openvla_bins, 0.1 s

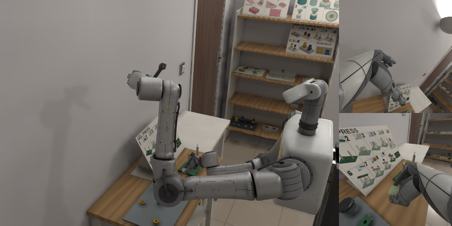R 91 319 1946, -60 67 43, 15 -43 89, 17, tips 15 26 134, 16 72 135, 7 48 70, -11 45 62. L -75 -122 1341, 38 6 92, 85 38 -37, 104, tips 9 10 133, 25 -112 135, 7 -113 135, -11 -113 131. Base. Camera 1252, 3 -90 -44

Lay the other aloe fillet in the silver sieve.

140 119 140 128 136 132 6 128 128 128 128 128 128 128 128 128 128 128 128 128 128 128 128 128 128 255 128 128 128 128 128 128 128 128 128 128 128 128 128 128 128
